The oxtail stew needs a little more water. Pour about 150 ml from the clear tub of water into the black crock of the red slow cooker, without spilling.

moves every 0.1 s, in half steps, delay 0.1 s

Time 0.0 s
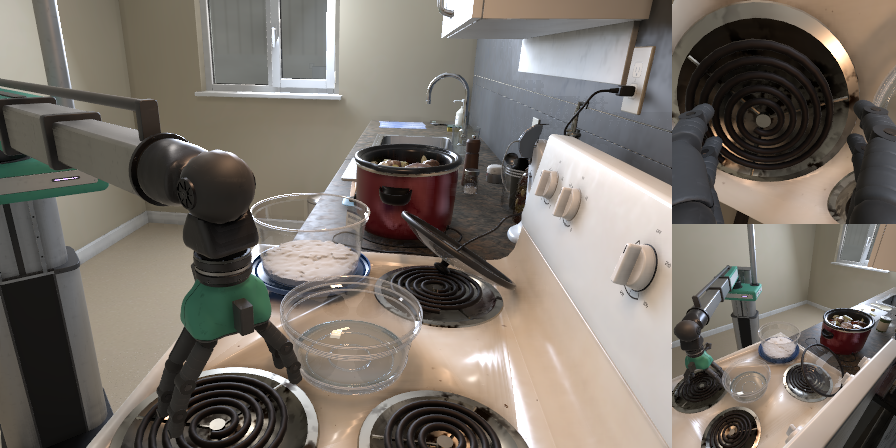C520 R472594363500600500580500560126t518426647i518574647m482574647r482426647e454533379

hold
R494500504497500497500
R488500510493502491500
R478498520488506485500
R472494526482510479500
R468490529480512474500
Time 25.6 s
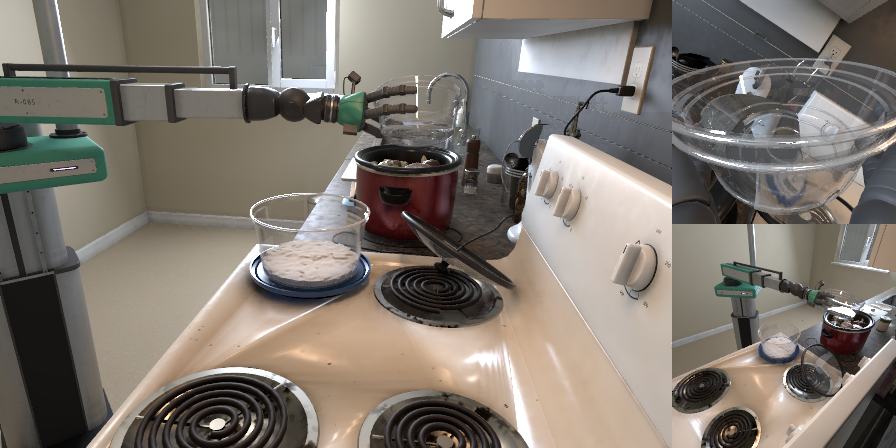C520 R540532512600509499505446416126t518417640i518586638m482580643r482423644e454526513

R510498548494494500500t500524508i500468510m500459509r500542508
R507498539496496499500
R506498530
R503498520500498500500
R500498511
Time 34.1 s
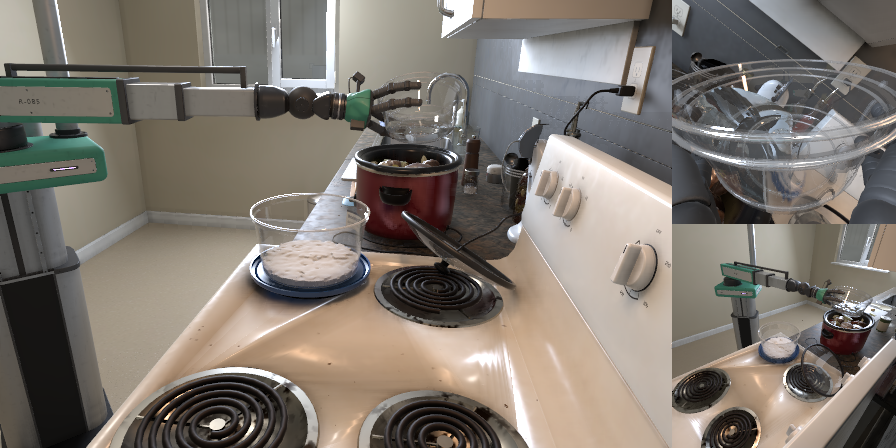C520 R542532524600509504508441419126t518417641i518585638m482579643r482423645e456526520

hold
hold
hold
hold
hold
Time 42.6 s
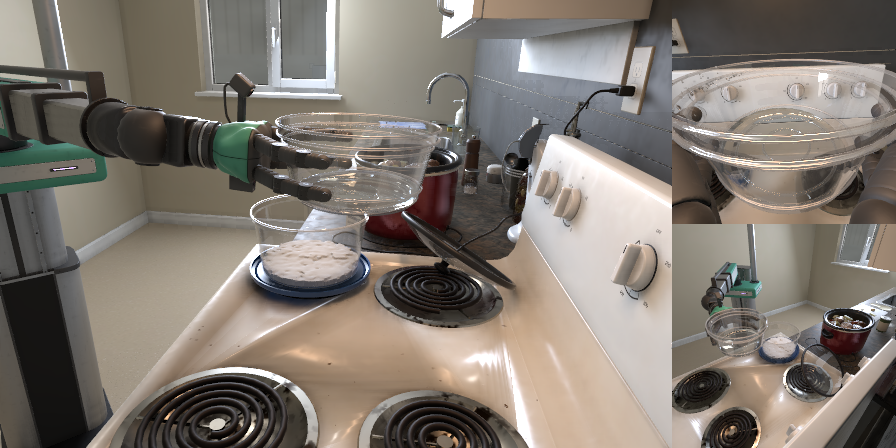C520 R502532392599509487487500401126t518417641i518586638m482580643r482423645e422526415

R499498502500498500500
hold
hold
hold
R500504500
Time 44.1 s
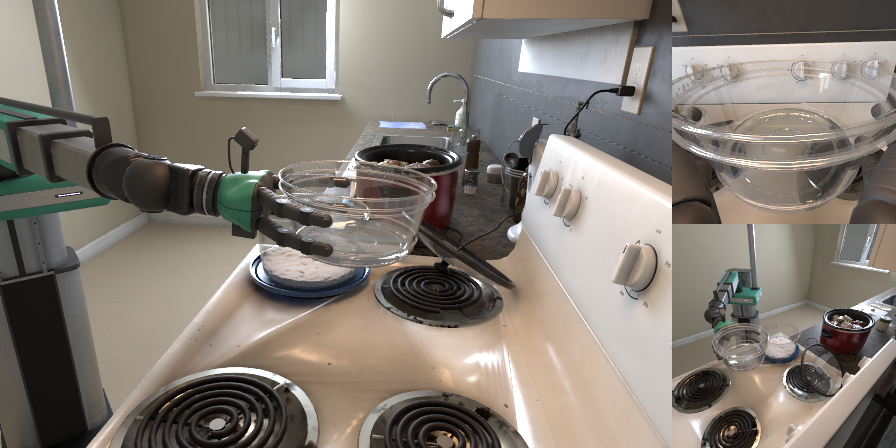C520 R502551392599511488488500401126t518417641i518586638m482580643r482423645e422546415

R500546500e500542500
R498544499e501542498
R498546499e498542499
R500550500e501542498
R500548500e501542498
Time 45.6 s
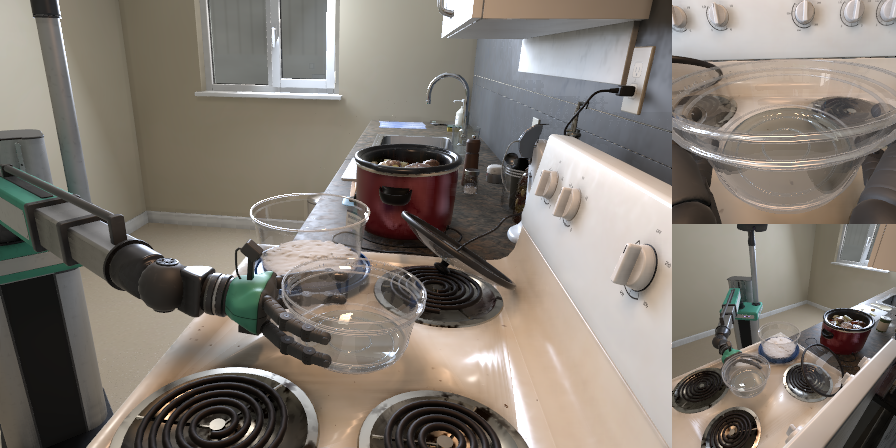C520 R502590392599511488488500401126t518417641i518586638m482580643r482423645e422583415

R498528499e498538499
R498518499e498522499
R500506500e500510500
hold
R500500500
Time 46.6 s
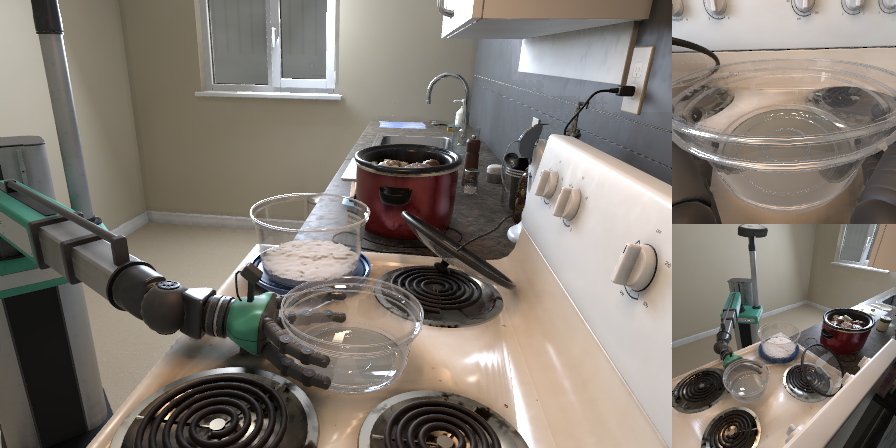C520 R502594392599509488488500401126t518417641i518586638m482580643r482423645e422589415

Rt500498499i500502499m500502499r500498499
Rt500498498i500503498m500502498r500498498
Rt500495496i500505498m500504497r500494496
Rt500487489i500513493m500516490r500481487
Rt500483485i500514491m500522485r500475482
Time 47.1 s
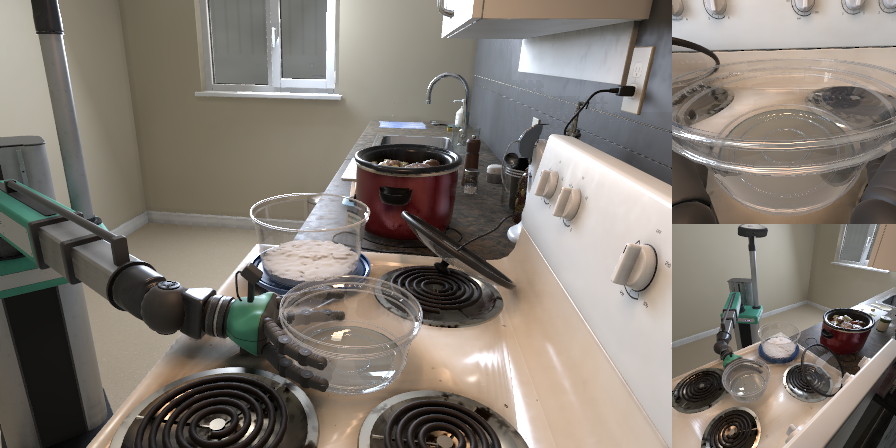C520 R502594392599509488488500401126t518409635i518596633m482589638r482413639e422589415

Rt500489491i500507495m500515490r500483489
Rt500497498m500505496r500494496
R497500501
R489500502i500499500
R476498502501500498500
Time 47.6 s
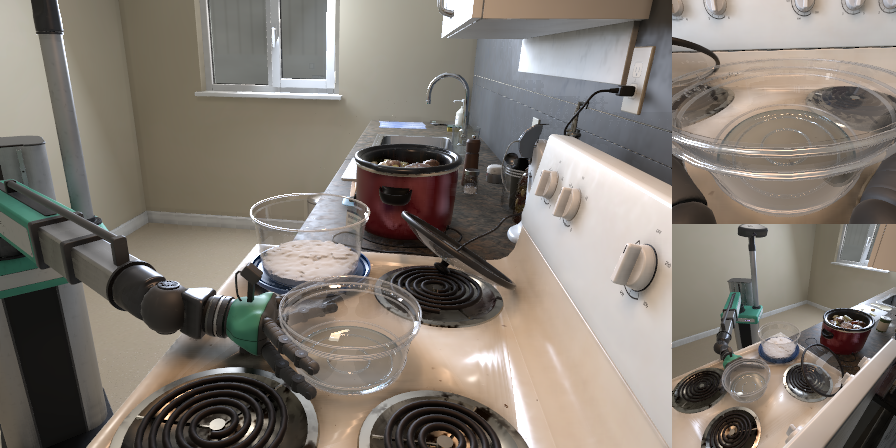C520 R501594392599509488488500401126t518399627i518603629m482602629r482398629e420589415

R463494503499500496500
R451490506499500496500
R440490508500500494500
R433490510499500496500
R429494508499500497500
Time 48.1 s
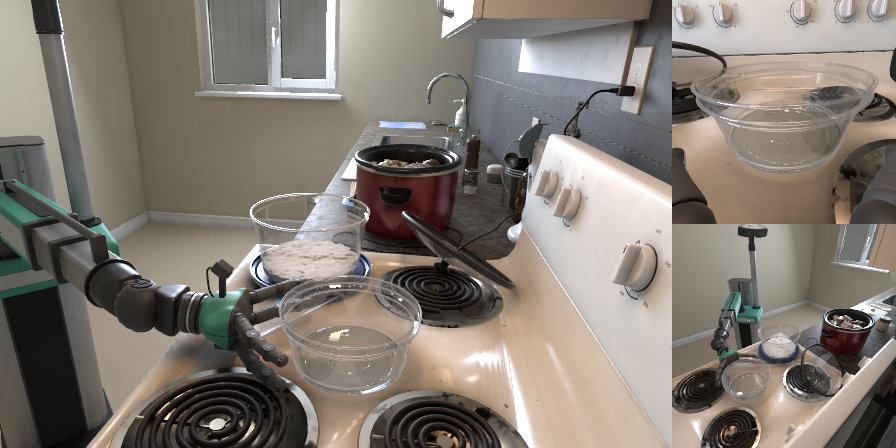C520 R488592393599505488488500401126t518399627i518601630m482602629r482398629e406589418

R433498508
R447500506
R464500504
R483500500
hold
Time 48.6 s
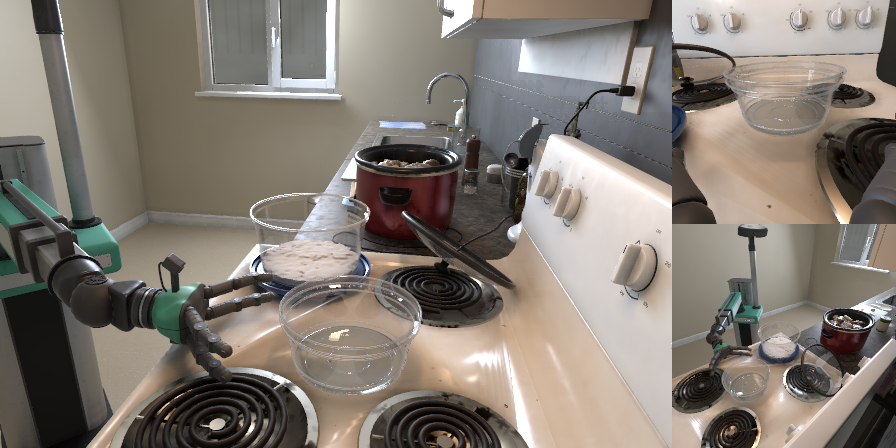C520 R473591395599504488488500401126t518399627i518601630m482602629r482398629e395589420

hold
hold
hold
hold
hold
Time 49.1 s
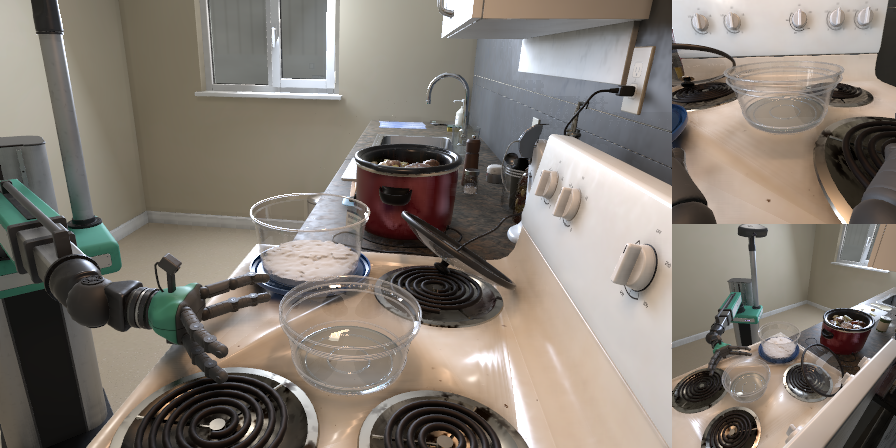C520 R473591395599504488488500401126t518399627i518601630m482602629r482398629e395589420

hold
hold
hold
hold
hold
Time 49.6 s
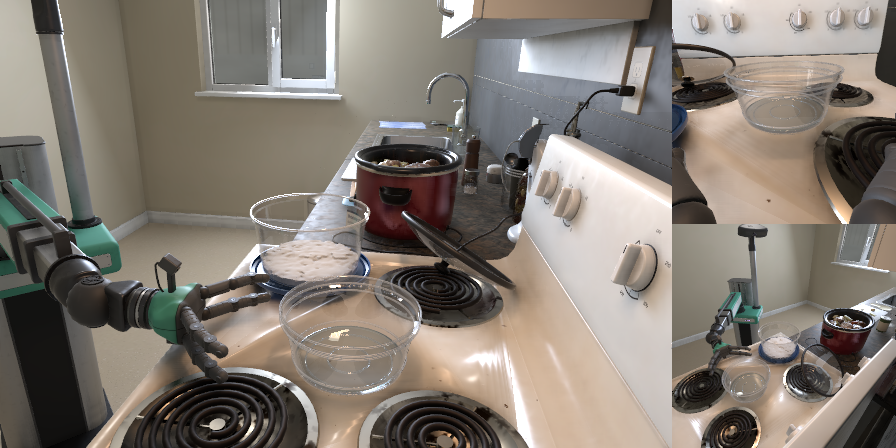C520 R473591395599504488488500401126t518399627i518601630m482602629r482398629e395589420

hold
hold
hold
hold
hold
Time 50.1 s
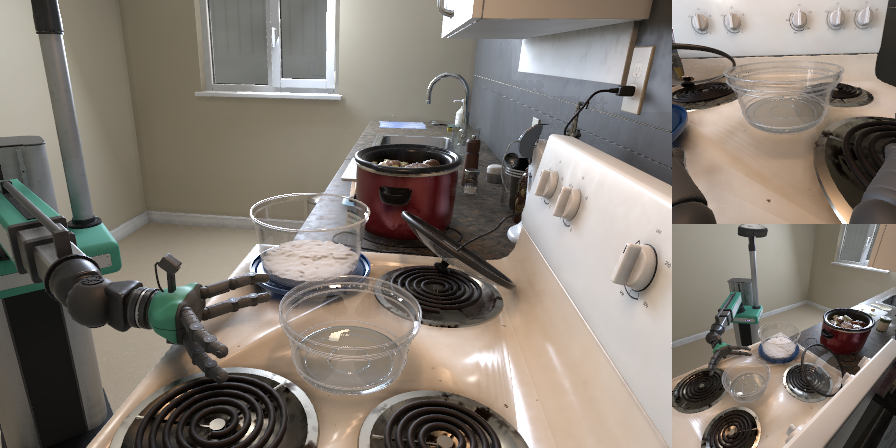C520 R473591395599504488488500401126t518399627i518601630m482602629r482398629e395589420

hold
hold
hold
hold
hold
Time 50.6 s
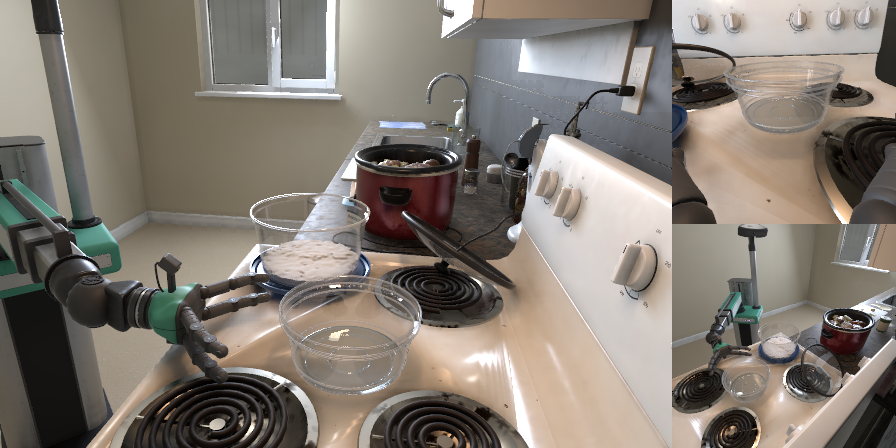C520 R473591395599504488488500401126t518399627i518601630m482602629r482398629e395589420

done
